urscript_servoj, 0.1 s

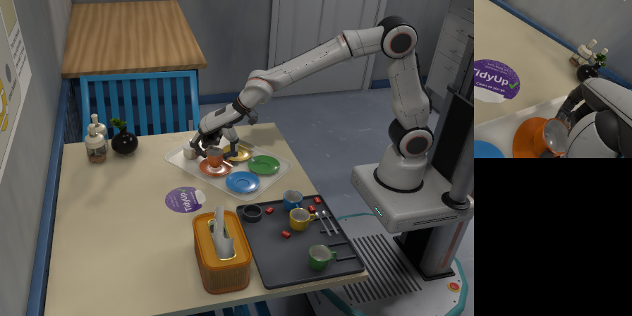R joints 12 15 103 -16 29 6, 693 -127 801, 1 0 -100, 95 -31 1, 30, tips 23 31 160, 23 101 160, 9 64 89, -14 61 79, -31 59 72. Torso joints 299. Base. Camera 951 1082 1655, -22 -79 -57, -97 25 3
servoj([0.2097, 0.2572, 1.8060, -0.2812, 0.4997, 0.0964])
rq_move(199)
set_thumb([0.023, 0.031, 0.160])
set_index([0.023, 0.101, 0.160])
set_middle([0.009, 0.064, 0.089])
set_ring([-0.014, 0.061, 0.079])
set_little([-0.031, 0.059, 0.072])
set_torso([0.299])
set_base([0.000, 0.000, 0.0000])

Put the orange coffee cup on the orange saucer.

servoj([0.2070, 0.2683, 1.8187, -0.2979, 0.4735, 0.1342])
rq_move(228)
set_thumb([0.025, 0.049, 0.155])
set_index([0.025, 0.085, 0.155])
set_ring([-0.015, 0.061, 0.079])
set_little([-0.030, 0.059, 0.073])
set_base([0.000, 0.000, -0.0001])
